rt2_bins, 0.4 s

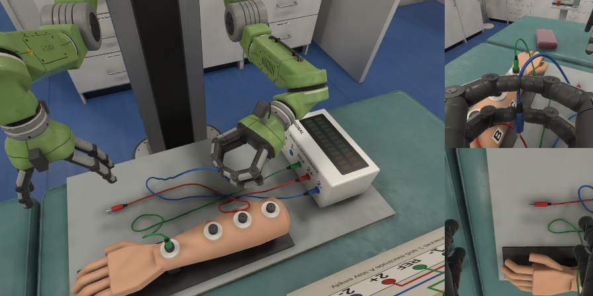R 441 -298 160, 0 0 -100, 0 100 0, 126, tips 18 -74 147, 18 74 147, -18 74 147, -18 -74 147. L 548 -30 177, 36 -88 -32, -92 -38 0, 0, tips 18 7 131, 18 -5 131, -18 -9 129, -18 11 129. Base. Camera 827 -140 612, -60 24 -76, 37 93 0

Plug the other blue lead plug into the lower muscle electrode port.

0 128 128 128 128 128 128 0 128 128 128 128 128 128 128 128 128 128 128 128 166 103 140 82 108 147 255 128 128 128 128 128 128 128 128 128 128 128 128 128 128 128
